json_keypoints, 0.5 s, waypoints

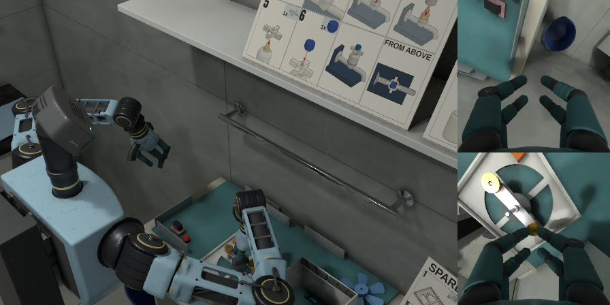R 413 -210 74, 0 0 -100, 78 -62 0, 11, tips 19 -14 131, 19 13 131, -19 13 131, -19 -13 131. L 446 235 180, 33 0 -94, -35 93 -13, 20, tips 18 18 131, 19 -18 131, -19 -17 131, -19 18 131. Camera -334 -983 1264, 53 60 -60, 72 -69 -5
{"right": {"points": [412.8, -209.9, 194.1, 400.6, -200.0, 74.1, 425.1, -219.4, 74.1], "thumb": [18.7, -14.4, 131.5], "index": [18.6, 13.1, 131.4], "middle": [-18.6, 13.2, 131.1], "ring": [-18.6, -13.2, 131.1]}, "left": {"points": [406.1, 234.7, 292.8, 439.2, 253.0, 177.2, 453.3, 216.2, 182.2], "thumb": [18.3, 18.0, 131.3], "index": [18.6, -17.9, 130.8], "middle": [-18.6, -17.0, 131.0], "ring": [-18.6, 17.5, 131.0]}}

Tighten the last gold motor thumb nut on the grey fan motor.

{"right": {"points": [431.8, -213.1, 194.0, 417.5, -218.7, 73.9, 446.4, -206.1, 74.0], "thumb": [18.7, -13.7, 131.4], "index": [18.6, 14.0, 130.6], "middle": [-18.6, 13.8, 131.2], "ring": [-18.6, -13.5, 131.2]}, "left": {"points": [406.6, 234.8, 292.4, 439.6, 253.3, 176.8, 453.8, 216.2, 181.8], "thumb": [18.8, 18.5, 131.1], "index": [18.6, -18.3, 131.3], "middle": [-18.6, -16.7, 131.0], "ring": [-18.6, 17.8, 131.3]}}
